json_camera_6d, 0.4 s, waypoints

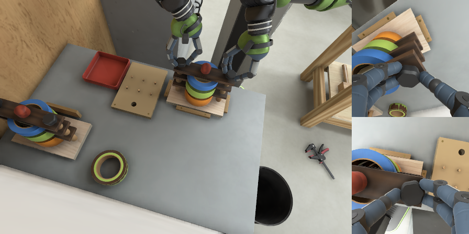R 21 -188 655, -8 65 75, -100 -4 -8, 24, tips 0 -20 144, 12 21 147, -12 20 146. L 187 -143 644, -28 54 80, 64 72 -26, 25, tips 0 20 145, 12 -20 147, -12 -23 147. Base. Camera 1521, 6 -42 -91
{"right": {"position": [0.021, -0.188, 0.655], "rotation": [0.023, 0.757, -0.653, -0.996, -0.038, -0.079], "gripper": 0.024, "thumb": [0.000, -0.020, 0.144], "index": [0.012, 0.021, 0.147], "middle": [-0.012, 0.020, 0.146]}, "left": {"position": [0.187, -0.143, 0.644], "rotation": [0.714, -0.437, 0.547, 0.641, 0.723, -0.259], "gripper": 0.025, "thumb": [0.000, 0.020, 0.145], "index": [0.012, -0.020, 0.147], "middle": [-0.012, -0.023, 0.147]}, "base": [0.000, 0.000, 0.000]}

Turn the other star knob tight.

{"right": {"position": [0.021, -0.188, 0.654], "rotation": [-0.274, 0.707, -0.652, -0.947, -0.315, 0.056], "gripper": 0.008, "thumb": [0.000, 0.010, 0.129], "index": [0.012, -0.006, 0.135], "middle": [-0.012, -0.004, 0.135]}, "left": {"position": [0.187, -0.143, 0.644], "rotation": [0.870, -0.196, 0.453, 0.375, 0.860, -0.346], "gripper": 0.008, "thumb": [0.000, -0.009, 0.130], "index": [0.012, 0.003, 0.137], "middle": [-0.012, 0.002, 0.136]}, "base": [0.000, 0.000, 0.000]}
